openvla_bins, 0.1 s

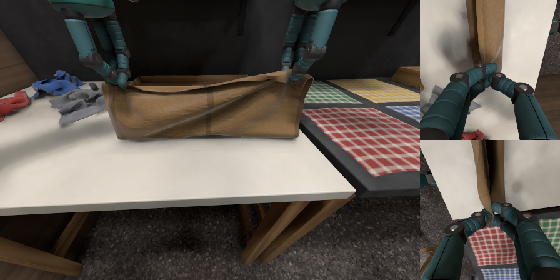R 155 -123 257, 0 78 63, 6 -63 77, 0, tips 0 -5 146, 12 6 147, -12 6 147. L -174 -112 258, 1 77 63, -6 63 -77, 0, tips 0 -1 143, 12 4 145, -12 4 144. Base. Head -3 40. Camera 213, 0 -77 -64

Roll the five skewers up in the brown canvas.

128 124 134 128 128 128 1 128 128 128 128 128 128 128 128 128 128 125 134 128 127 128 0 128 128 128 128 128 128 128 128 128 128 128 128 128 128
